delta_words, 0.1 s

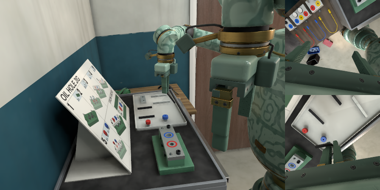R 69 303 760, -4 100 2, 46 0 89, 6. L 138 184 285, -1 100 0, 65 0 76, 110. Base. Camera 1388, -3 39 92, 100 9 0

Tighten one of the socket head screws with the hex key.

R left 2 up 7 near 28 tipaway 2 ccw 8 tipleft 6 close 6 L right 0 B500500500
